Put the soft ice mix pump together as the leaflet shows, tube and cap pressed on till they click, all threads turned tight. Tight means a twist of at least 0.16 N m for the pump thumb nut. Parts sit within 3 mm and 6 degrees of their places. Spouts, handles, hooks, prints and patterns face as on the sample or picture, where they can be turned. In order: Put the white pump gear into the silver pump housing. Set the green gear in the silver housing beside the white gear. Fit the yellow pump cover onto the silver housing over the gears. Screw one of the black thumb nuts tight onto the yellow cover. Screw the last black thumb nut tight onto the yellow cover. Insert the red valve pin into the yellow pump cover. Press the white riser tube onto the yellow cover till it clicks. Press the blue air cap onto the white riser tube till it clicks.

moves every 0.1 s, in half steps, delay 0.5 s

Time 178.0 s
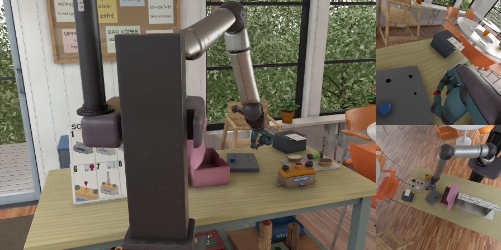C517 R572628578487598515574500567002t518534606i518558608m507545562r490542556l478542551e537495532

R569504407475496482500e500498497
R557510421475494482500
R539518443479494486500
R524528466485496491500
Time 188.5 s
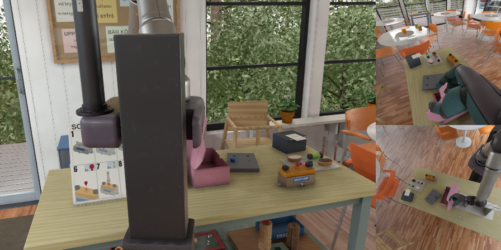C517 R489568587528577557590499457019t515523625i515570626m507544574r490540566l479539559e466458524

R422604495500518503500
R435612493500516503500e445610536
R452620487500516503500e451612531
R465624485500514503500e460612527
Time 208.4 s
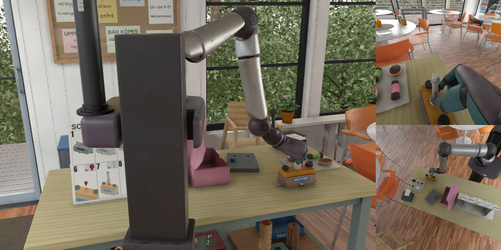C517 R600625540528582550591494458000t517536624i516557626m507545563r490543556l478542551e543501529

R497528500
hold
hold
R497510500t500521492i503478491
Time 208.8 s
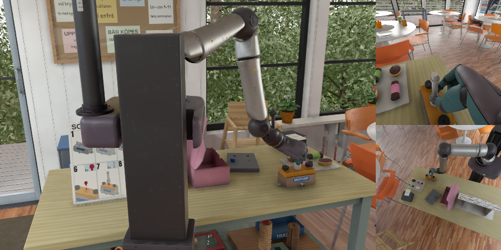C517 R600626540529582550591493458000t518537624i516557626m507545563r490543556l478542551e543502529

R497496500t500504499i501496499
R498494501t500498500i499501500
Rt500496500i499503500
Rt499493500i498507499m500499502r500499501l500499501
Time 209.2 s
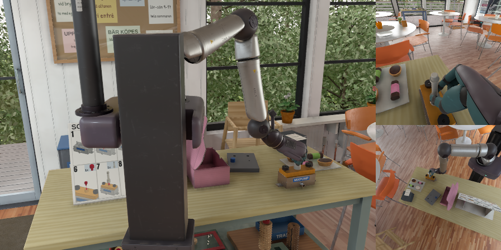C517 R600626540529581550591493458000t519536624i517557625m507545563r490543556l478542551e544503529

Rt498487500i498513499m500498504r500499502l501497503
Rt497491500m500498507r500498506l500499504
Ri499506500m499499507r500499504l501498504
Rm499500506r500497504l500499505
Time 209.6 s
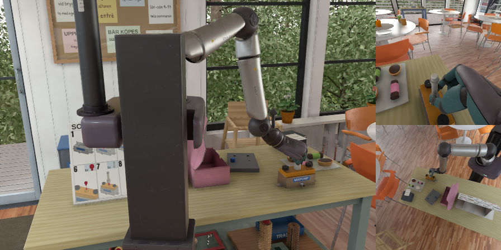C517 R600626540528582550591494458003t518534624i517559626m507545563r490543556l478542551e543501529

Rt499500500m500501505r500499505l500500503
Ri500499500m500500502l500500503
Rm500501502
Rr500500502
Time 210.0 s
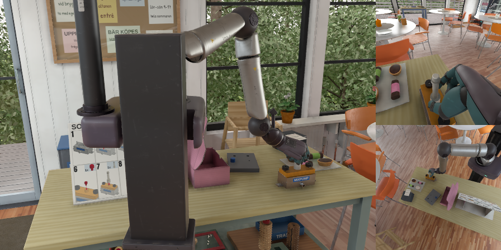C517 R600626540528582549591494458019t516523624i515571625m507543568r490541560l478540554e543501529

R496496495500498500500t500498500i500501500r500500501l501500501
R491482482500494500500m500500501
R483462465500488500500
R470438447503480500500
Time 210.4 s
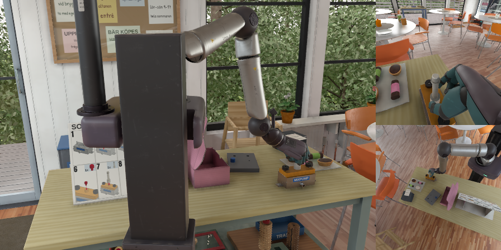C517 R600626540528582549591494458019t515523624i515571625m506543573r490540564l478540558e543501529

R456422435503472500500
R436414436502466503500
R419420450502462503500
R403444488504458505500
R396474527504456505500
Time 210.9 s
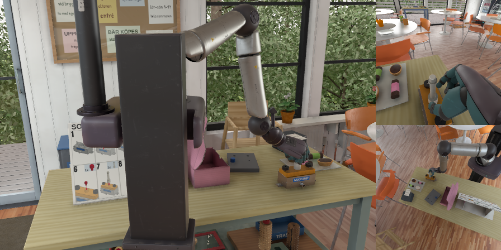C517 R599623538526582550592494461021t515521624i515572625m506544574r490540566l479539559e544498527

R402506563504454505500
R414530584504454505500
R430548594505454503500
R439556597505454503500
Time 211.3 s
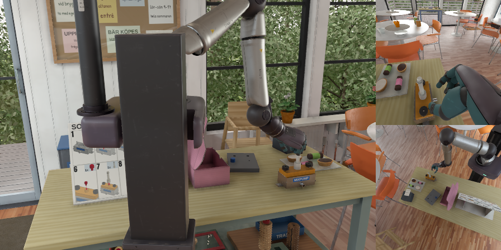C517 R589609528515582555598496479022t515521624i515572625m506543574r490540566l479539559e545484515

R448560598505454503500e503562546
R452562597504454502500e501564546
R456564599504454502500
R459566599504454502500
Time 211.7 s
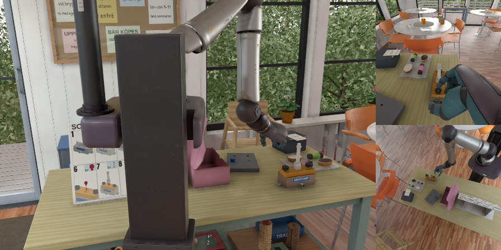C517 R571608536498581558600499506022t515521624i515572625m506543574r490540566l479539559e544482515

R462568597505456503500
R465566591505460503500
R470554575504470502500
R480540555503478500500
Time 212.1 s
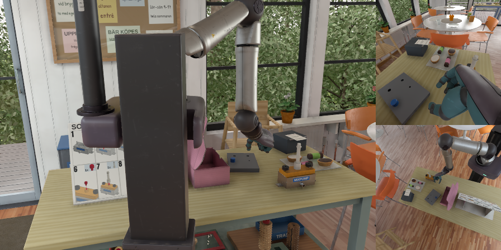C517 R561618553480580557594500533022t515521624i515572625m506543574r490540566l479539559e545493522

R486522531
hold
hold
hold
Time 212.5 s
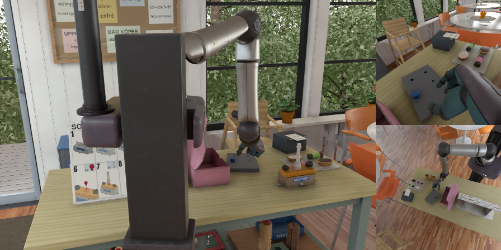C517 R553630571463577552582500557022t515521624i515572625m506543574r490540566l479539559e546505528

R488506514
R480514529
R475520536
R480522529
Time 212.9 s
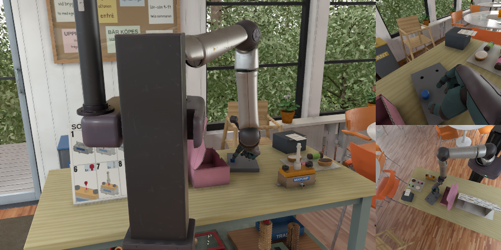C517 R550636578458577549576500565022t515521624i515572625m506543574r490540566l479539559e545511530

R484522518
R489522512
R494516505
R496508501
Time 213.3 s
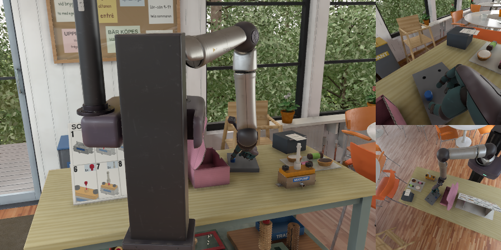C517 R548638581458577549576500565022t515521624i515572625m506543574r490540566l479539559e544512532

hold
hold
hold
Rt500505500i500495500
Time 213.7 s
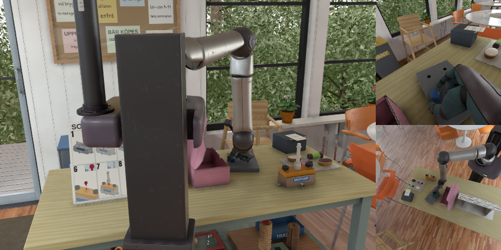C517 R546642585458577549576500565022t515521624i515572625m506543574r490540566l479539559e543516534

hold
Ri500495500
Rt500504500i500495500
Rt500503500i500495500
Rt500503500i500495500
Rt499504500i500495500
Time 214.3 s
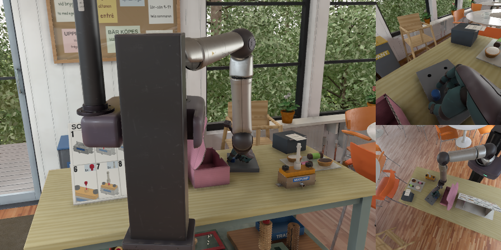C517 R545642585458577549576500565021t515522624i515571625m506543574r490540566l479539559e542517534

Rt500504500i501495500
Rt500501500i500498500
Rt501508498i501491497m500500498r500500499l500500499
Rt502516495i503483494m500500497r500500497l500500497
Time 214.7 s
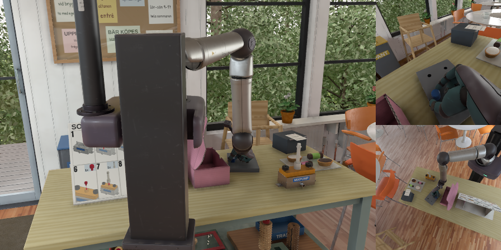C517 R546642585458577549576500565012t515527624i515565626m506543574r490540566l479539559e542517534

Rt502521492i504479491m500500497
Rm500500497r500500497
Rt502521493i503479491m500500497r500500497l501500498
Ri502479492m500500497r500500497l501501498
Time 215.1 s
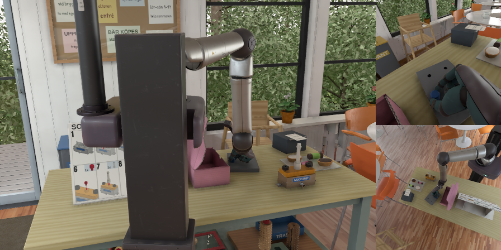C517 R546642585458577549576500565009t515529625i516562626m506544574r490540566l479539559e542517534

Rt503521493m500500497r500500497l501501498
Rm500500497r500500497l500500498
hold
R502488496t504521493m500500497r500501497l500500498
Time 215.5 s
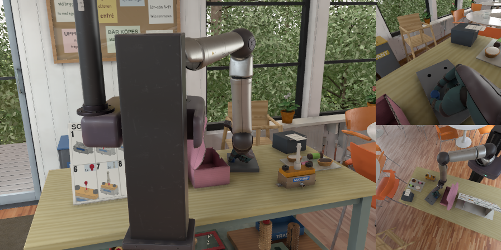C517 R546642585458577549576500565007t515530624i517560625m506544572r490540563l479540557e542517534

R507466492501504502500
R521442478505512503500
R540424460508524507500m500501498r499501499l500501499
R556414445511534507500
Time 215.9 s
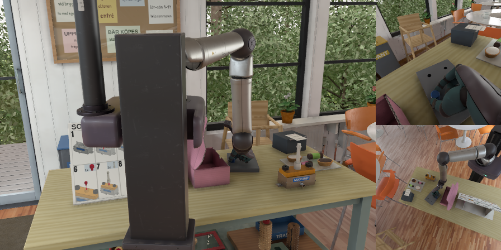C517 R546642585458577549576500565007t515530624i516560625m506544567r491540560l479540554e542517534

R567410436511540507500
R572412433509542505500r500502499l500501499
R573414431508544504500e505426455
R576416432504544502500
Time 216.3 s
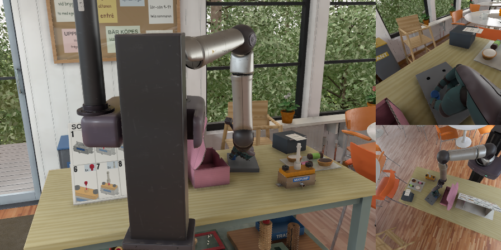C517 R546639584459576550577500564007t516530624i516560625m507544565r491541557l479540552e543513533

R576418432500544500500
R579422429497542500500
R580426426496540498500
R583432424493538498500
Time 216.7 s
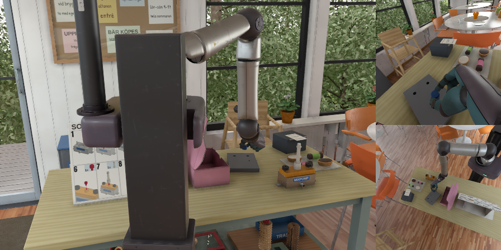C517 R557624576467572562588500547007t516530624i516560625m507545563r490541557l479541551e547500524

R585436424492536499500
R588450425490534500500
R591470422490532500500
R577500433493524501500
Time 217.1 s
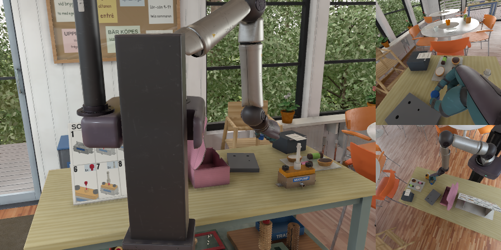C517 R571610564484570569598500522007t516530624i516560625m507545563r490543556l478542551e546487517

R554526452494518502500
R527544476496510501500
R510548490
R502536496
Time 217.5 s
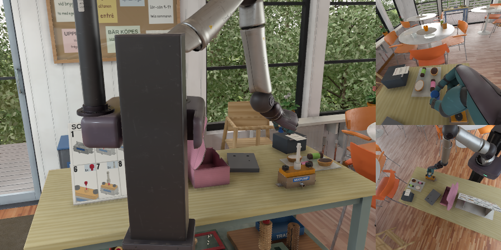C517 R589597550502574568600500496007t516530624i516560625m507545563r490543556l478542551e542476510

R499520498t501521493
hold
hold
hold
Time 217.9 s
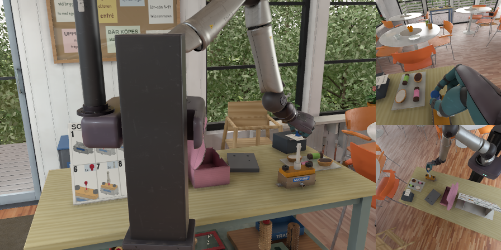C517 R600599541509576564599501485007t516530624i516560625m507545563r490543556l478542551e545478508

hold
R498500497
R496502495
R496506495
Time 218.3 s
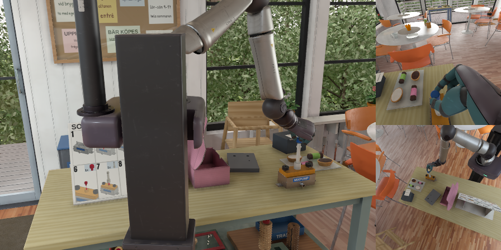C517 R601605541510577563599500484007t515530624i516560625m507545563r490543556l478542551e547482510

R498508497
R499510498
R499510498
R499510498
R499508498
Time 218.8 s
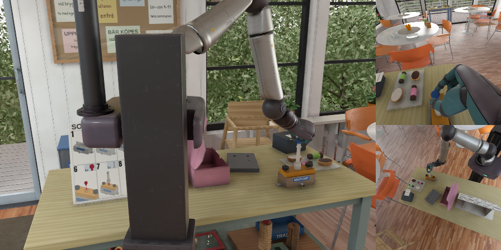C517 R601605540510577563599500484007t515530624i516560626m507545563r490543556l478542551e547482510

R499510498
R498510497
hold
hold
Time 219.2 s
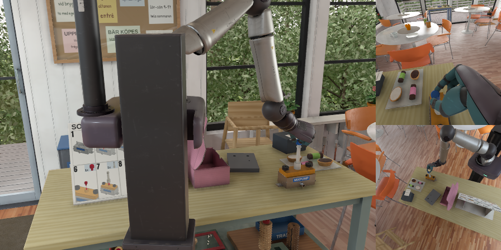C517 R601607540510577563599500484007t515530624i516560626m507545563r490543556l478542551e548484511

hold
Rt502526491i504475489
Rt504537483i508464480l500500501
R497502500t504539481i507462478
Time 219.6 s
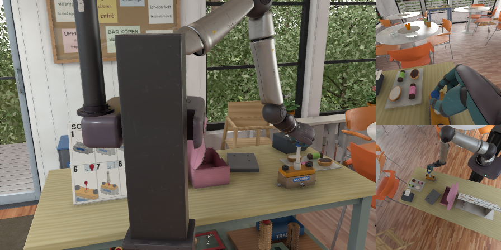C517 R601609540510577563599500484007t515530624i516560625m507545563r490543556l478542551e549486511

Rt505539480i506461476
hold
R499506498
R499510498
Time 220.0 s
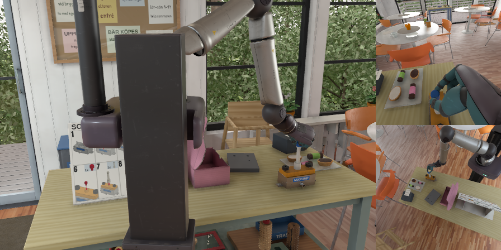C517 R601609540510577564599500484007t516530624i517560626m507545563r490543556l478542551e549486511

R499514498
R497516500
R496520498
R496522498
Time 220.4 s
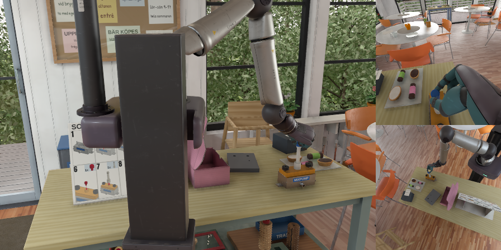C517 R601609540510577563599500484006t516532624i516560625m507545563r490543556l478542551e549486511

R497526500t501539481i508462478l500500499
R497528500
Rt500539480
hold
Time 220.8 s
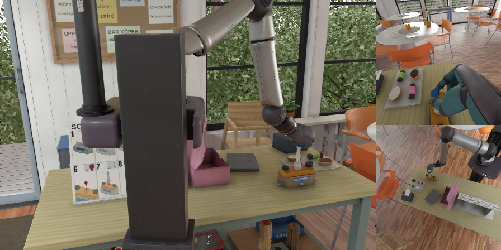C517 R601610540511576564599500484006t518532624i516559625m507545563r490543556l478542551e550487511

hold
hold
R496506501t499522493i503480492
R496494501t500501500i500500501
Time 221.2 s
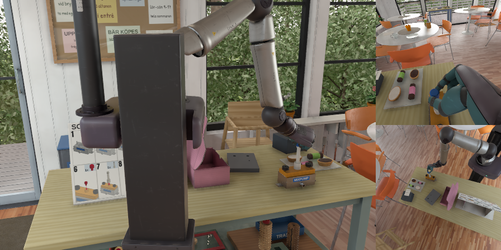C517 R601610540511576564599499484005t521531624i516559625m507545563r490543556l478542551e550488511

R497492502t500498500i499502500
R497494502t501497499i499504499
Rt499493499i499509499m500500502r500499502l500499501
Rt497493500i499510500m500500504r500497503l501497503
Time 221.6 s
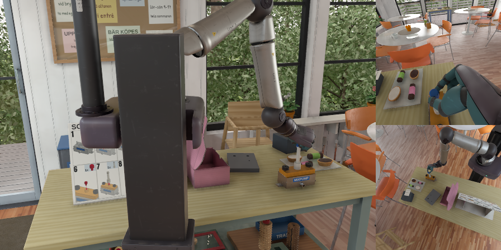C517 R601611540512576564599499484006t521531624i517558625m507545563r490543556l478542551e551489511

Rt496496501m500499504r500498506l501499504
Ri500503501m500498508r500499504l501499506
Rt498501500m500499507r500500503l501499505
Ri500499500r500500502
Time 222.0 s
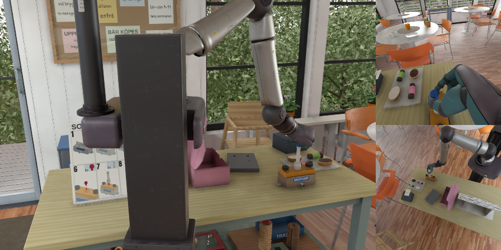C517 R601610540511577563599500484010t520528624i516561626m507545563r490543556l478542550e550487511

Rt499501500r500500502l500499502
Rm500500501r500500502l500500502
Rr500500502
R498496497t500494500i500506500r500500502
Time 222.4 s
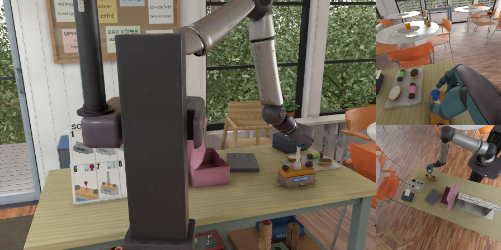C517 R601610540510577563599500484020t517522624i515571625m507544568r490541561l478540555e549486511

R496482495t500486500i500514500r500500502
R497464490e485468491
R492448468504500499500e489456473
R488442443509500498500
R486446424512500498500
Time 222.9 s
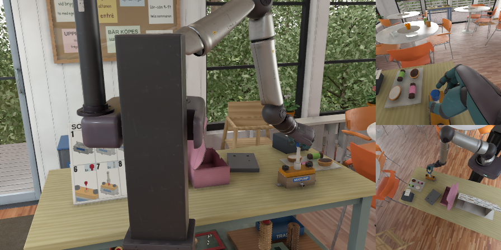C517 R601610540510577563599500484019t515523625i515570625m507543574r490540564l479539559e549486511

R485454423512500498500
R486466434509500498500
R490476452506500498500
R493486472504500499500
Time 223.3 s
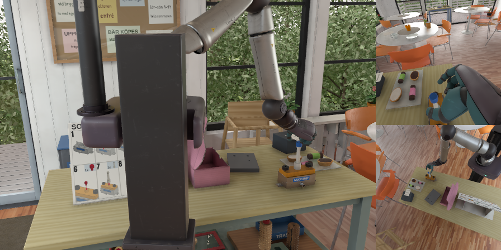C517 R600603537510576564599500484039t515510625i515584625m507543574r490540566l479539560e548482509

hold
hold
hold
hold
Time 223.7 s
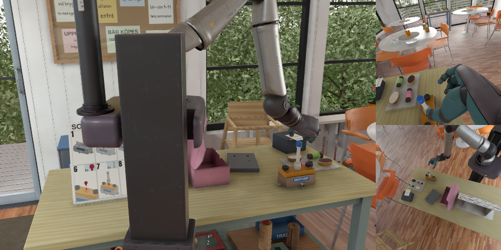C517 R598596525512572569599500483040t515509624i515584625m507543574r490540566l479539560e549475499

hold
hold
hold
hold
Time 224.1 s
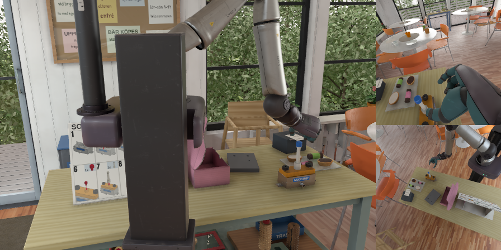C517 R598595523512571570599500483040t515509624i515584625m507543574r490540566l479539560e549474496

hold
hold
hold
hold
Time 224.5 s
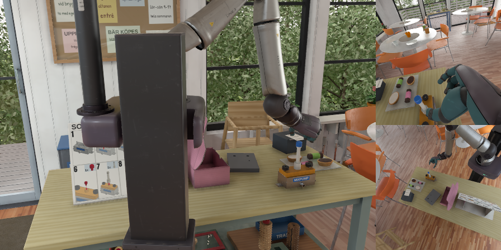C517 R598595523512571570599500483040t515509624i515584625m507543574r490540566l479539560e549474496

hold
hold
hold
hold
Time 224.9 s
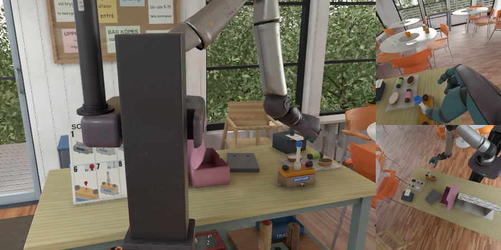C517 R598595523512571570599500483040t515509624i515584625m507543574r490540566l479539560e549474496

done
